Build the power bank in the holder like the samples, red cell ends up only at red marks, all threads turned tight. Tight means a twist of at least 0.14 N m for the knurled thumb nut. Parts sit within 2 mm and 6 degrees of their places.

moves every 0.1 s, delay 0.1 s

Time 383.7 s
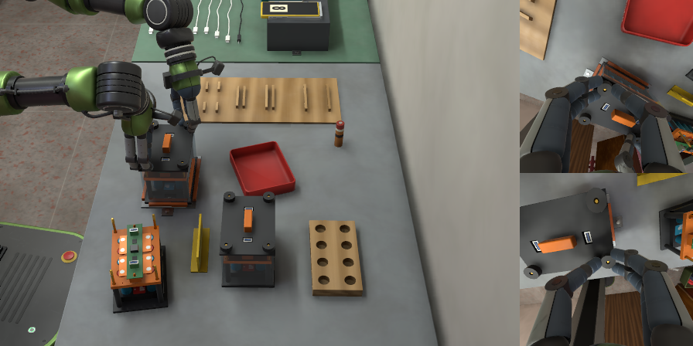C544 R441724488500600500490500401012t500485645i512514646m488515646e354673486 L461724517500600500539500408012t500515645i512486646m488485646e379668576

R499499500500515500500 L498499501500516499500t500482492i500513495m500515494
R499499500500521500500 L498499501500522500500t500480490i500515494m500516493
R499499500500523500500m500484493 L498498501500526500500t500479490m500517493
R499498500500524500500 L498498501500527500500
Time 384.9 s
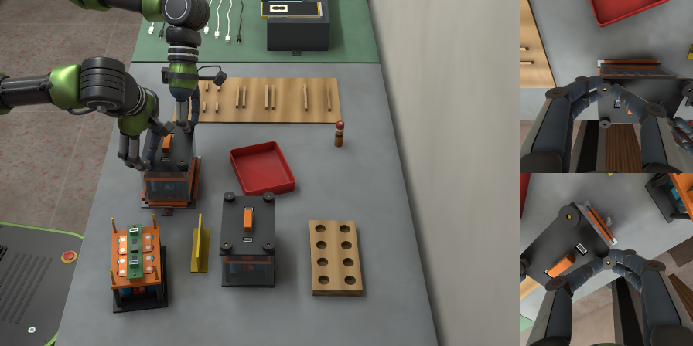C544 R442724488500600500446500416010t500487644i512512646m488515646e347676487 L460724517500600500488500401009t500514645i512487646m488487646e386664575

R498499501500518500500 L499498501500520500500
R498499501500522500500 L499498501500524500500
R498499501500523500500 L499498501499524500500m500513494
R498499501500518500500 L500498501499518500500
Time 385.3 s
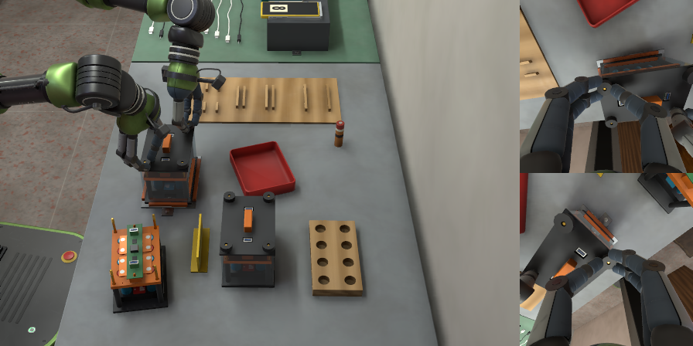C544 R442724488500600500434500425009t500487644i512511646m488515646e344677488 L460724517500600500472500404009t500514645i512486646m488489646e389661573

L500498501499511500500
Rt500519491m500482492
hold
hold
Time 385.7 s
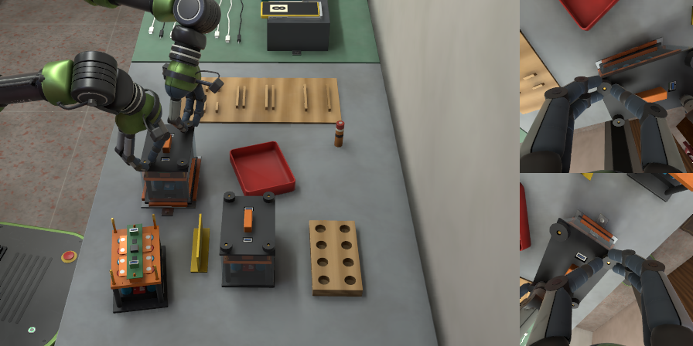C544 R442724488500600500422500437009t500487644i512511646m488515646e343678489 L460724517499600500455500411009t500514645i512486646m488489646e391659572

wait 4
R499499501500500500500 L499499501500500500500
hold
Li500518492m500511495
hold
R499499501500500500500 L499499501500500500500
hold
hold
Rt500518492m500480491
Rt500513494i500492496m500486494 Lt500486494i500513495m500508497
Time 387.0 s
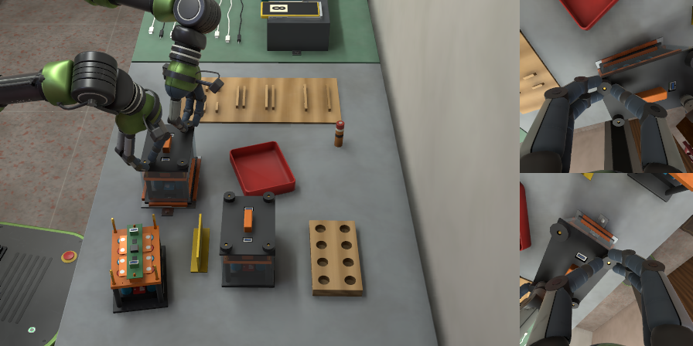C544 R442724488500600500422500437009t500487644i512511646m488516646e343677489 L460724517499600500456500410009t500514645i512485646m488489646e391659572

Rt500504499i500498499m500496499 Lt500496498i500504499m500502499
Rt500499500i500501500m500501500 Lt500501500i500499500m500499500
Rt500498500i500502500m500502500 Lt500502500i500498500m500498500
Rt500497500i500503500m500503500 Lt500503500i500497500m500496500
Rt500496500i500505500m500504500 Lt500504500i500496500m500494500
Rt500493501i500509500m500505500 Lt500507500i500494500m500490500
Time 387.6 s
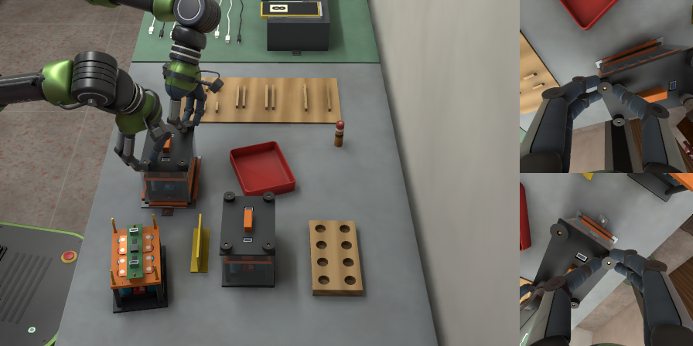C544 R442724488500600500422500437015t500484644i512514646m488519647e343677489 L460724517499600500455500411015t500517645i512482646m488487646e391659572

Ri500510500m500503500 Lt500505500i500496500m500490500
Ri500507500m500501500 Li500498500m500495500
Ri500502501 Lm500498500
Ri500499500 Lm500501500
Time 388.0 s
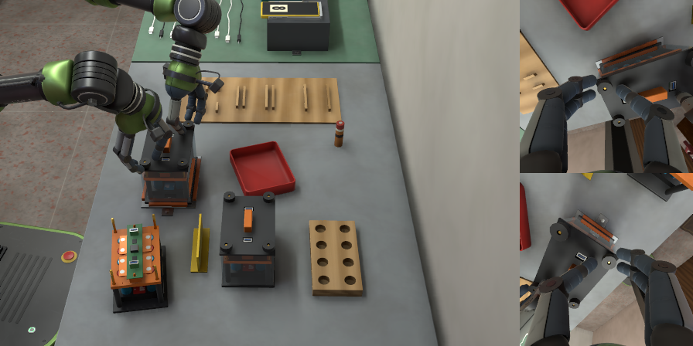C544 R442724488500600500422500437027t500478645i512522647m488522647e343677489 L460724517499600500455500411027t500523645i512478646m488478646e392659572

Lm500501501
R499497500i500499500 L499497501
R496490498500501500500t500499500 L498490504500501499500
R492482495 L497481508
R485477486 L494476519
R479475477t500495500i500505500m500505500 L489475529t500506500i500495500m500494500
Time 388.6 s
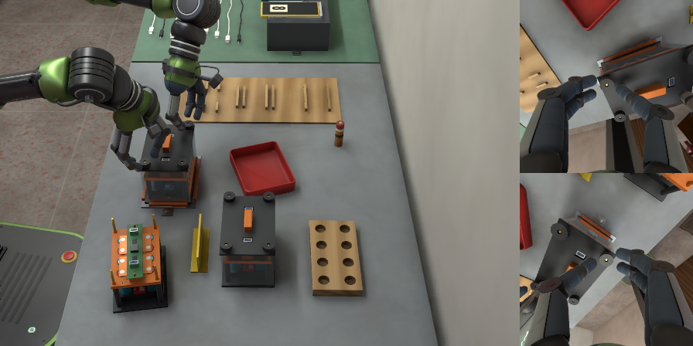C544 R441721487500600500422500438028t500477645i512522647m488522647e342678489 L460721518500600500454500411027t500523645i512478646m488479647e391660573

R474474469t500486500i500514500m500513500 L486474539t500514501i500486501m500486500
R471473465t500479500i500521500m500521500 L483474544t500521501i500479501m500479500
R471475465 L484475544500500501500t500517500i500482500
R474477468 L485478540
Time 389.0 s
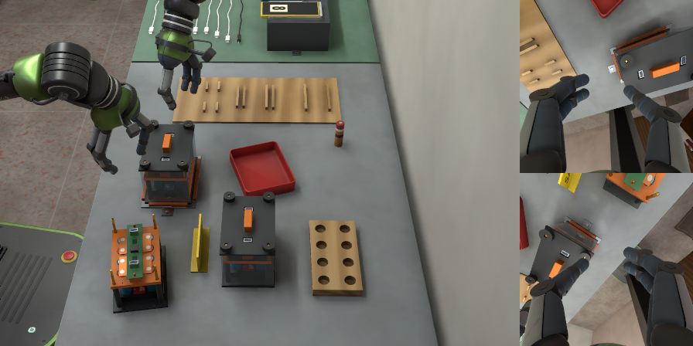C544 R433713478501600500422501438057t500462645i512536647m488536647e338679487 L456713530500600500454500411056t500538646i512464647m488464647e385665579

R478481474 L488482533
R483485480 L491486526
R489491487 L494491517
hold
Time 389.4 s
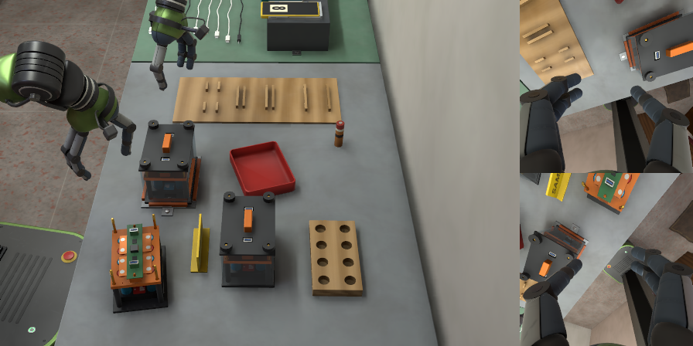C544 R426707469501600500422501438070t500456645i512543647m488543647e335679486 L453707540500600499454499411070t500544645i512456647m488457647e381669585

hold
R498499500
L498499501
hold
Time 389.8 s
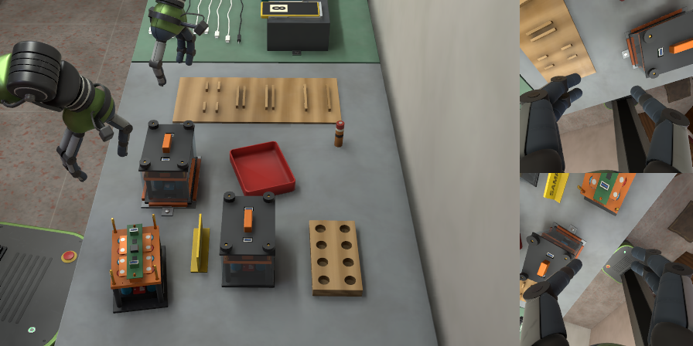C544 R426706468500600500422500438070t500456645i512543647m488543647e335679485 L452707541499600500454499411070t500544645i512456647m488457647e381669585

hold
hold
hold
hold
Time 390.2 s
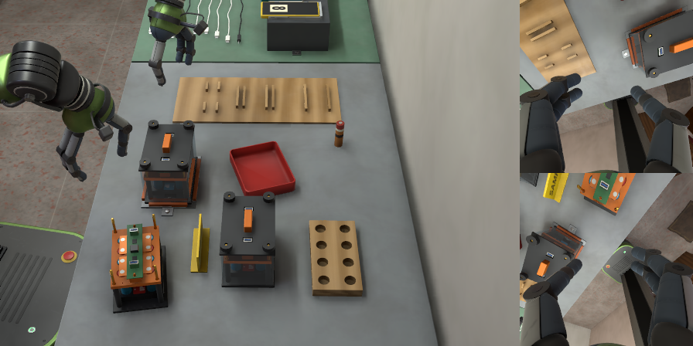C544 R426706468500600500422500438070t500456645i512543647m488543647e335679485 L452707541499600500454499411070t500544645i512456647m488457647e381669585

hold
hold
hold
hold
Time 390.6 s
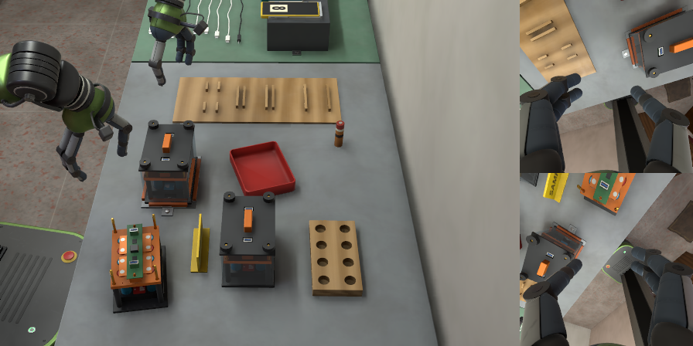C544 R426706468500600500422500438070t500456645i512543647m488543647e335679485 L452707541499600500454499411070t500544645i512456647m488457647e381669585

done
